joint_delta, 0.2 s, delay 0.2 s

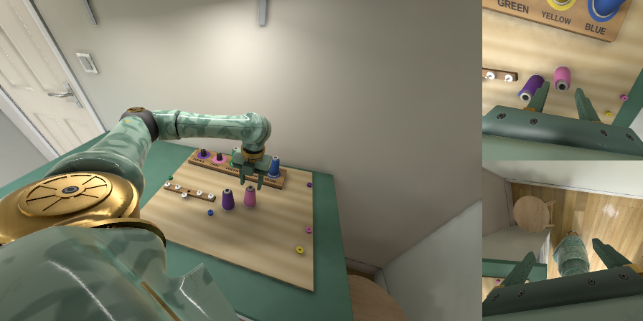R joints 105 74 -87 125 -124 119 -128, 388 -326 220, 0 0 -100, -65 -76 1, 110. L joints 81 69 -78 116 116 -108 106, 429 337 120, 0 0 -100, 44 -90 0, 49. Torso joints 299. Base. Head 48 39. Camera 139 64 545, 52 58 -63, 74 -67 0

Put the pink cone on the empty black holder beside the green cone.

L459494494489445546475491 B500500500 E499500
